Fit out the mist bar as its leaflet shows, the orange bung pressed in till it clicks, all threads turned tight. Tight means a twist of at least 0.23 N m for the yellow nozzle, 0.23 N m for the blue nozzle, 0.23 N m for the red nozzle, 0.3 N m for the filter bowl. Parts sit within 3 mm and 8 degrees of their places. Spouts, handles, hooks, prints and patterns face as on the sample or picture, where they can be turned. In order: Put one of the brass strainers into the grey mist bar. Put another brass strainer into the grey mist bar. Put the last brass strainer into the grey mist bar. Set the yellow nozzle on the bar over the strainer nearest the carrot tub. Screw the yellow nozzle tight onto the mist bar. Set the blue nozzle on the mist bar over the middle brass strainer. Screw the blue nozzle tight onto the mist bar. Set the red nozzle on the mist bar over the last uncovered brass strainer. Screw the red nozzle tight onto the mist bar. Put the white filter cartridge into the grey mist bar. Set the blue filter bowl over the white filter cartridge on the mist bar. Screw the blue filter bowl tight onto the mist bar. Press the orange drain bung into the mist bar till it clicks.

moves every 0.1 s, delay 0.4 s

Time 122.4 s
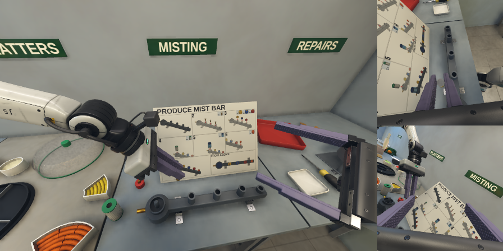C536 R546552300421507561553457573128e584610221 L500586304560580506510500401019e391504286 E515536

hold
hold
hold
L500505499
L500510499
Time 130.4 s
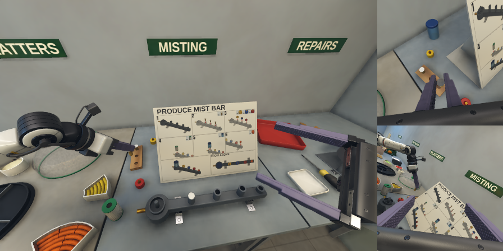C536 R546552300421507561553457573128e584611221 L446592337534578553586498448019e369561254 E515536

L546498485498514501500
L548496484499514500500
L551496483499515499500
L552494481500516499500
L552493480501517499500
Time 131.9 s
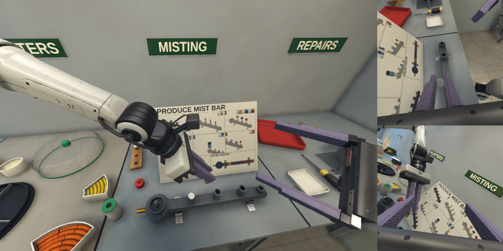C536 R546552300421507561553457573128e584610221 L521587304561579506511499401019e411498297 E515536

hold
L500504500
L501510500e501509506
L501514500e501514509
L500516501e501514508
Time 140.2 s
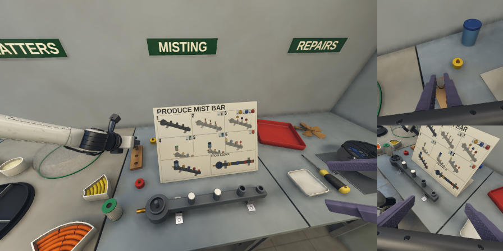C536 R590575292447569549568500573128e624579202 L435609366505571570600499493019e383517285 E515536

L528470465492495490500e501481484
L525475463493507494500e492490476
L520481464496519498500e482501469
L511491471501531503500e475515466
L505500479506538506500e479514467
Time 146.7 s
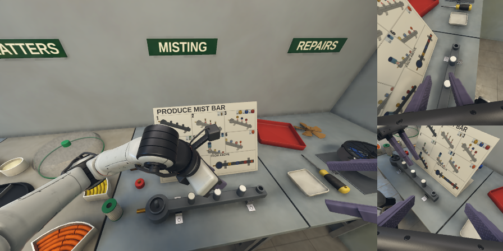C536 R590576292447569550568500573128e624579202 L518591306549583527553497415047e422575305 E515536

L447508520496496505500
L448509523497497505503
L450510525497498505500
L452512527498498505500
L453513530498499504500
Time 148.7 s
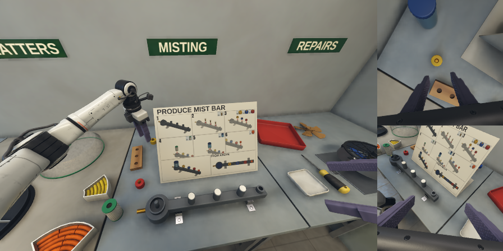C536 R590576292447569550568500573128e624579202 L448609377504600502578499438053e417557310 E515536

hold
hold
L500506500
L501513501
L501519501
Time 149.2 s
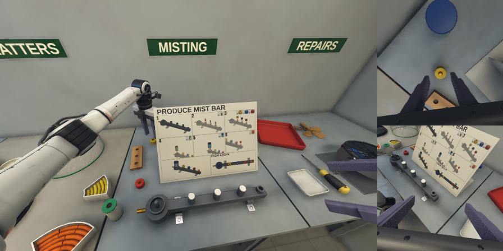C536 R590576292447569550568500573128e624579202 L451612382500600499588500453053e425555313 E515536

L501523500
L500521500
L500515500
L500508500
hold
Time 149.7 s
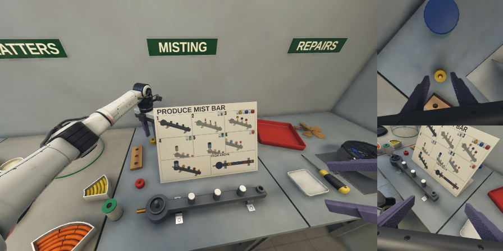C536 R590576292447569549568500573128e624579202 L452618382500600500588500453053e425558312 E515536

hold
L500500500501500500475
hold
hold
hold
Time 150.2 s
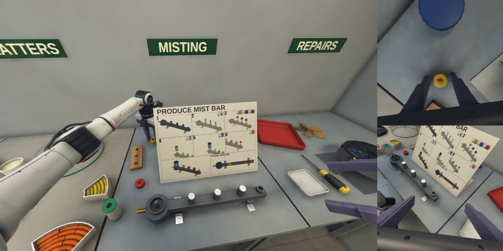C536 R590576292447569549568500573128e624579202 L452624382500600500588500453053e426560312 E515536

hold
hold
hold
hold
L500493500
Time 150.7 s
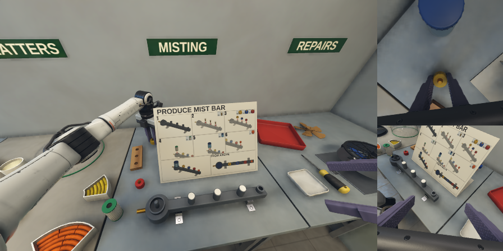C536 R590576292447569549568500573128e624579202 L452624382500600501588501453033e425560312 E515536

L497485497
L489478487500501500500
L481475475499502499500
L476474465499502499500
L477475459500502499500
L483476455500501498500e454495475
L491477453500499497500e457487475
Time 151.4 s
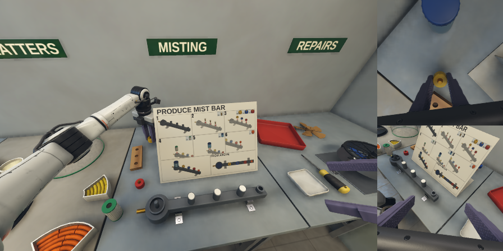C536 R590576292447569549568500573128e624579202 L449617378499600501588501452033e420559311 E515536

L504478452500496496500e465486477
L516478453500494495500e475490481
L526480456499492495500e487495489
L533482460499490494500e495496496
L539484464499489494500
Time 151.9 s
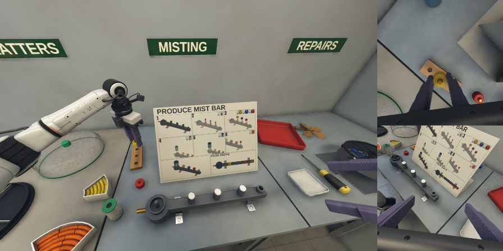C536 R590575292447569549568500573128e624579202 L440603356503600504587499451033e395557298 E515536

L542486466498488494500e507495508
L545488467498487495500e514494514
L546489468497486496500e519494518
L546492469497484497500e524494521
L545494470496482498500e527490522
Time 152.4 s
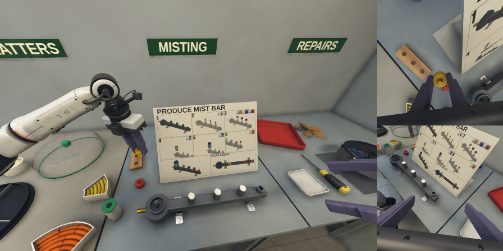C536 R590575292447569549568500573128e624579202 L456593334512599506594491467033e388554293 E515536

L544497469495480500500e534488524
L544500468495477502500e540483525
L542505468495474504500e547480524
L540509468495472506500e551481521
L533513472495471506500e548491515
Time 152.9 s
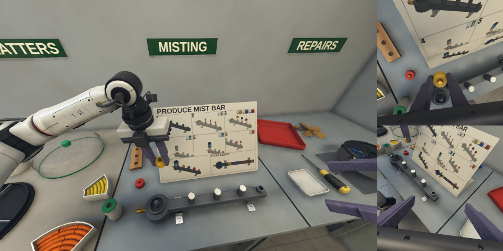C536 R590575292447569549568500573128e624579202 L480589317515599505599485497033e399550303 E515536

L525516478497472506500e539493510
L515517487498479504500e523492505
L507512495499487501500e508496501
L502506498499494500500e501499501
L500502499500498500500e499502500
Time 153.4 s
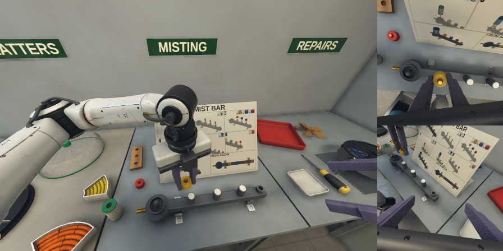C536 R590575292447569550568500573128e624579202 L502594299501600501587498550033e429540315 E515536

hold
L500500500
hold
L500504500500498500500
L500508500500495500500
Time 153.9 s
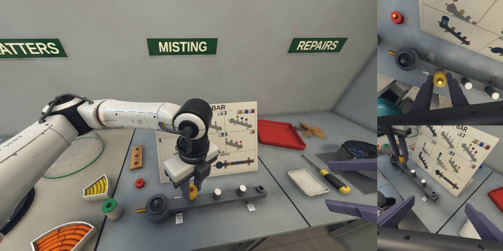C536 R590575292447569549568500573128e624579202 L504598297500600500580500560033e431540316 E515536

L500509500500488500500
L500508500500482500500
L500506500500481500500
L500505500500482500500
L500504500500484500500
L500503500500488500500
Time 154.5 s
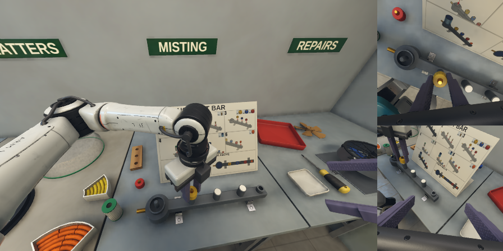C536 R590575292447569549568500573128e624579202 L504601298500600500572500570033e431542316 E515536

L500501500500494500500
hold
hold
L500500500500523500500
L500501500500546500500
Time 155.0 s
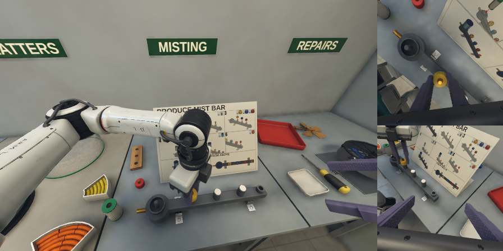C536 R590575292447569549568500573128e624579202 L504603298500600500550500587033e431543316 E515536

L500501500500554500500
L500501500500555500500
L500501500500556500500
L500502500500556500500e500497500
L500502500500556500500
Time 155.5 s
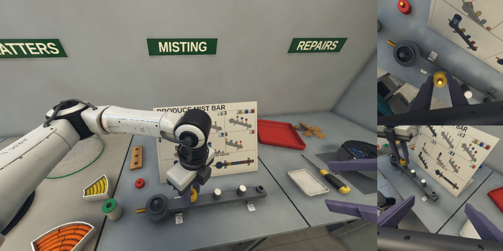C536 R590575292447569550568500573128e624579202 L504603298500600500581500559033e431543316 E515536

L501502500500555500500
L501502500500555500500
L501502500500556500500
L501502500500556500500
L501501500500556500500
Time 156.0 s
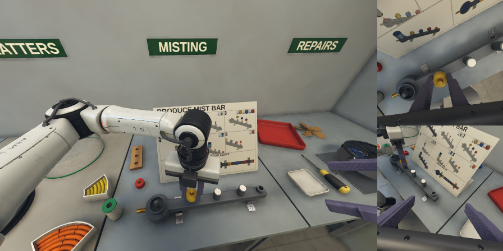C536 R590575292447569550568500573128e624579202 L504603298500600500595500469033e431542316 E515536

L501501500500556500500
L501501500500555500500
L501500500500555500500
L501500500500556500500
L501500500500556500500
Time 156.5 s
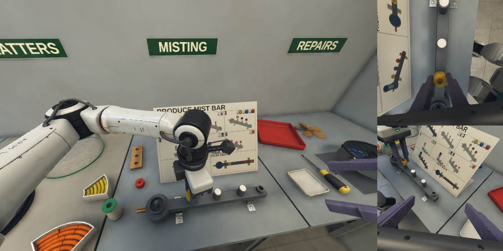C536 R590575292447569550568500573128e624579202 L504603298500600500522500402033e431542316 E515536

L501500500500555500500
L501499500500555500500e501497500
L501499500500556500500
L501499500500556500500
L500499500500556500500
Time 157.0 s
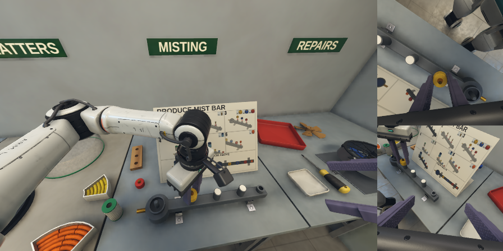C536 R590575292447569549568500573128e624579202 L504603298500600500420500440033e431543316 E515536

L500499500500556500500
L500499500500556500500
L500499500500555500500
L500499500500555500500
L500499500500556500500
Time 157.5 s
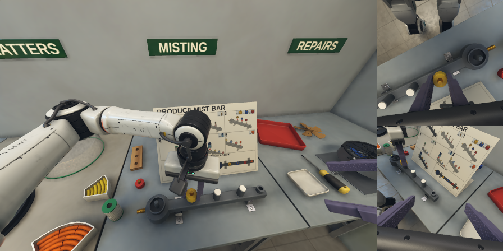C536 R590576292447569550568500573128e624579202 L504604298500600500404500528033e431543316 E515536

L500499500500552500510
L500499500500533500500
hold
hold
hold
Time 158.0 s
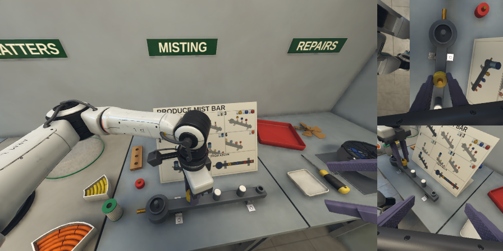C536 R590576292447569549568500573128e624579202 L504604298500600500486500599033e431543316 E515536

hold
L500501500500496500500
L500501500500477500500e501496500
L500500499500456500500
L500499500500447500500
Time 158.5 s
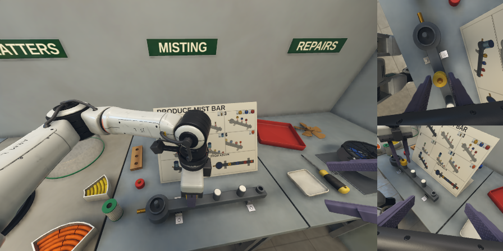C536 R590576292447569550568500573128e624579202 L504604298500600500505500600043e431543316 E515536

L500500500500445500500
L500501500500444500500
L500500499500444500500
L500500500500445500500
L500500500500445500500
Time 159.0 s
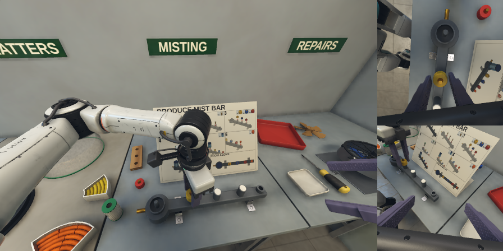C536 R590575292447569549568500573128e624579202 L504603298500600500453500588043e431542316 E515536

L500500500500444500500
L500500500500444500500
L500500500500445500500
L500500500500445499500e497496500
L500500500500444499500
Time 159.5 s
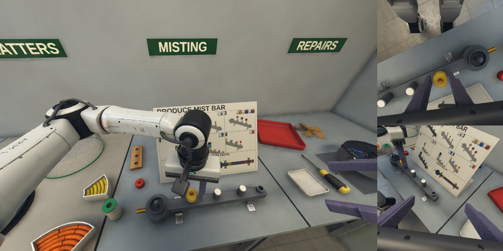C536 R590575292447569549568500573128e624579202 L504603298500600500400500493043e431542316 E515536

L500500500500444500500
L500500500499445500500
L500500500500445500500
L500500500500444500500
L500500500500444500500
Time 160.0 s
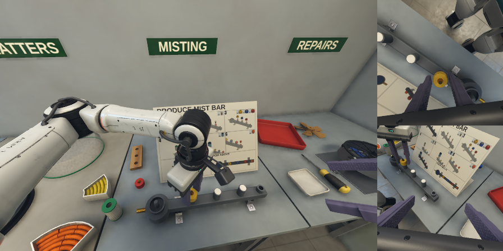C536 R590575292447569549568500573128e624579202 L504603298500600500456500410043e431541316 E515536

L500500500500445500500
L500500500500445500500
L500500500500444500500
L500500500500444500500
L500500500500445500500
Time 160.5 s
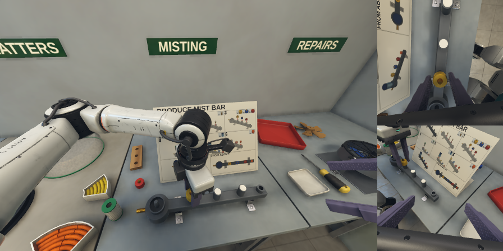C536 R590575292447569549568500573128e624579202 L504603298500600500555500416043e431542316 E515536

L500500500500445500500
L500500500500444500500
L500500500500444500500
L500500500500445500500e500498500
L500500500500449500500
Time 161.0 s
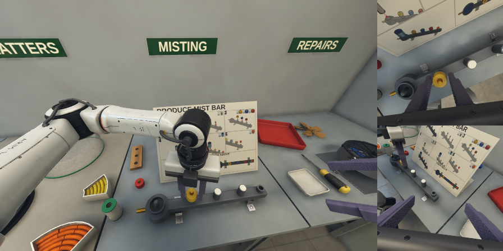C536 R590575292447569549568500573128e624579202 L504603298500600500600500494043e431542316 E515536

L500500500500468500500
L500500500500488501500
L500500500
hold
hold
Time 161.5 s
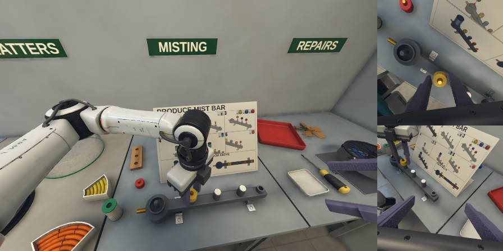C536 R590575292447569550568500573128e624579202 L504603298500600500557499582043e431543316 E515536

hold
hold
L499499500500500500485
hold
hold
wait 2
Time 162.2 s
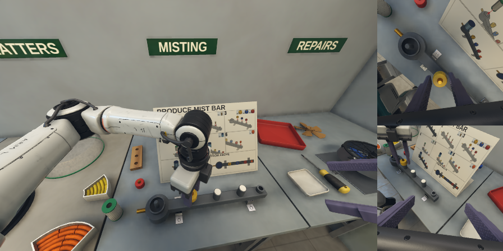C536 R590575292447569549568500573128e624579202 L504603297500600500548500587043e431543316 E515536

hold
L500500500500504500500
L500500500499523500500
L500500500499544500500
L500500500500554500500
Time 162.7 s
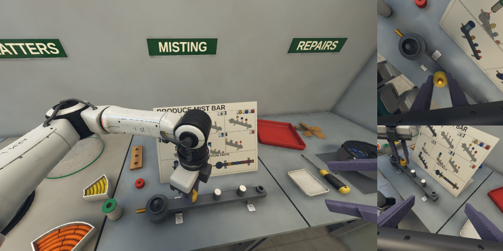C536 R590575292447569549568500573128e624579202 L504603298500600500548500588033e431542316 E515536

L500500500500555500500
L500500500500555500500
L500500500500556500500
L500500500500556500500e500498500
L500500500500555500500
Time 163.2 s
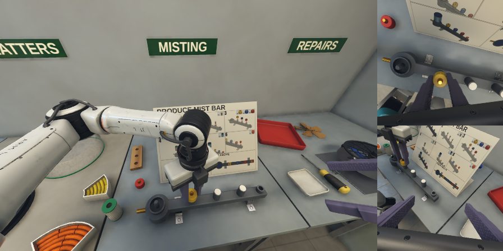C536 R590575292447569549568500573128e624579202 L504603298500600500591500540033e431543316 E515536

L500500500500555500500
L500500500500556500500
L500500500500556500500
L499500500500556500500
L499500500500556500500
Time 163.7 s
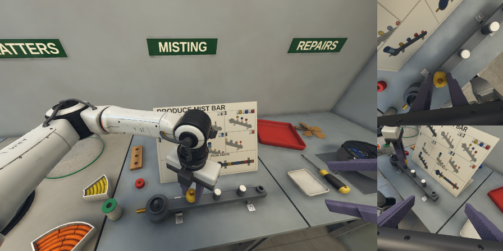C536 R590575292447569549568500573128e624579202 L504603298500600500582500442033e431542316 E515536

L499500500500555500500
L499500500500555500500e499498500
L499500500500556500500
L500500500500556500500
L500500500500555500500
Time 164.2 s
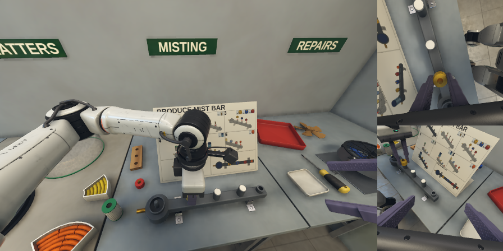C536 R590575292447569550568500573128e624579202 L504603298500600500491500400033e431543316 E515536

L500500501500555500500
L500500501500556500500
L500500501501556500500
L500500501501555500500e501497500
L500500501500555500500
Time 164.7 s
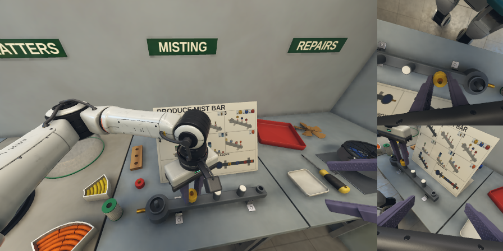C536 R590575292447569550568500573128e624579202 L504604297500600500406500467033e431543316 E515536

L500500501500556500500
L500500501500556500500
L500500500500556500500
L500500500500556500500
L500500500500552500510
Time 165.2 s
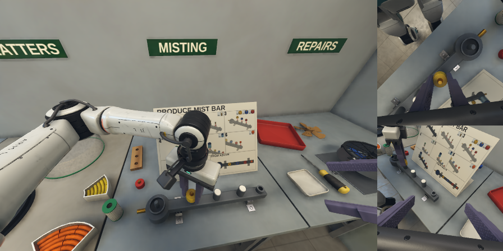C536 R590576292447569550568500573128e624579202 L504604298500600500417500556033e431543316 E515536

L500500500500532500500
L500500500500512499500
hold
L500500500500496500500
L500500500500476500500
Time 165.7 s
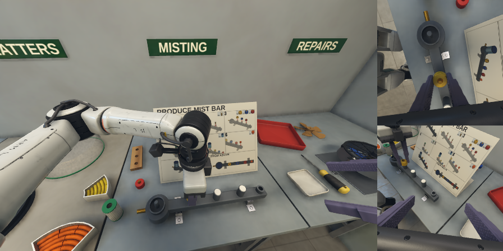C536 R590576292447569549568500573128e624579202 L504604298500600500501500600033e431543316 E515536

L500500500500456500500e501497500
L500500500500446500500
L500500500500445500500
L500500500499445500500
L500500500499444500500
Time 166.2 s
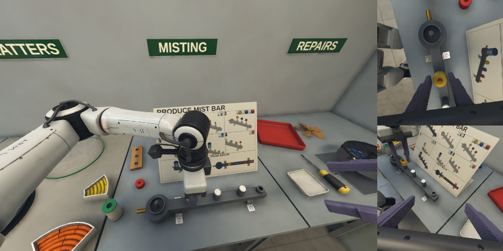C536 R590576292447569550568500573128e624579202 L504604298500600500472500596043e431543316 E515536

L500500500500444500500
L500500500500445500500
L500500500500445500500
L500500500500444500500
L500500500500444500500e501497500
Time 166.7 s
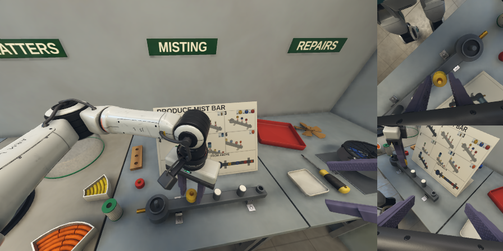C536 R590575292447569549568500573128e624579202 L504604298500600500406500534043e431543316 E515536

L500500500500445500500
L500500500500445500500
L500501500500444500500
L500500500500444500500
L500500500500445500500
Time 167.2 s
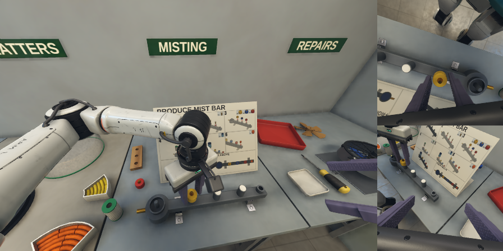C536 R590575292447569549568500573128e624579202 L504604298500600500423500436043e431543316 E515536

L500500500500445500500
L500500500500444500500
L500500500500444500500
L500500500500445500500e500497500
L500500500500445500500
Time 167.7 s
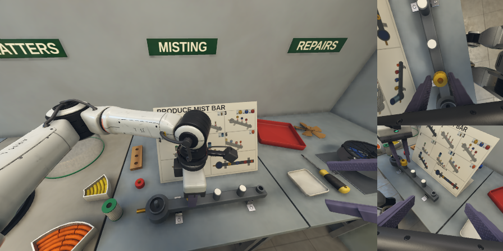C536 R590575292447569549568500573128e624579202 L504604298500600500526500403043e431543316 E515536

L500500500500444500500
L500500500500444500500
L500500500500445500500
L500500500500445500500
L500500500500444500500
